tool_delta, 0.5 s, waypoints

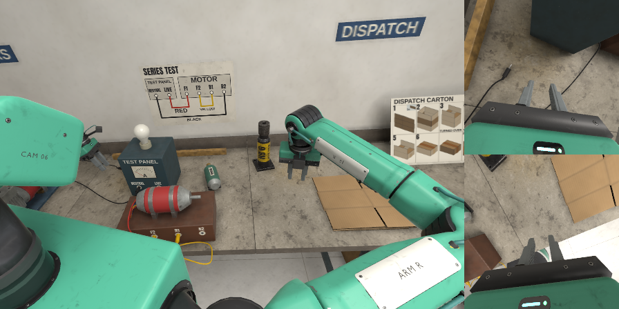R 172 500 582, 4 99 16, 97 0 -25, 28. L -608 624 852, 40 91 -6, 10 -11 -99, 33. Base. Camera 720, -4 57 82, 100 6 0

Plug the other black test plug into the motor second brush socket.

R500500500500500500500 L499400545500482540500
